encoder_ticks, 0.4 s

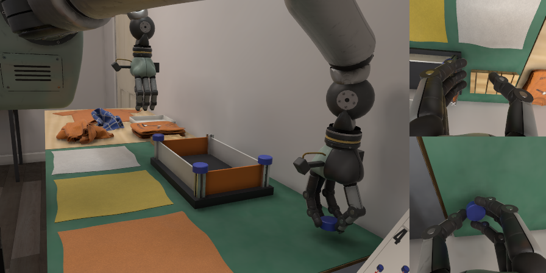R joints 104 56 -122 91 -68 9 33, 540 -400 43, 1 4 -100, 0 100 4, 28, tips 0 -27 143, 23 4 145, 0 19 148, -23 -8 141. L joints 118 52 -101 144 -83 19 92, 345 213 185, 0 1 -100, 0 100 1, 39, tips 0 29 145, 23 -27 147, 0 -28 147, -23 -27 146. Torso joints 656. Base. Camera 65 -795 330, 44 87 -23, 90 -44 4
3234,2690,658,3079,1277,2153,2429,28,0,-27,143,23,4,145,0,19,148,-23,-8,141,3385,2645,904,3689,1099,2262,3090,39,0,29,145,23,-27,147,0,-28,147,-23,-27,146,656,0,0,2048

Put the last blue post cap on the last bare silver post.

3336,2680,675,3118,1183,2203,2464,14,0,-2,134,23,-10,139,0,-9,136,-23,-8,141,3385,2645,904,3689,1099,2262,3089,40,0,30,145,23,-28,147,0,-28,147,-23,-27,146,656,0,0,2048
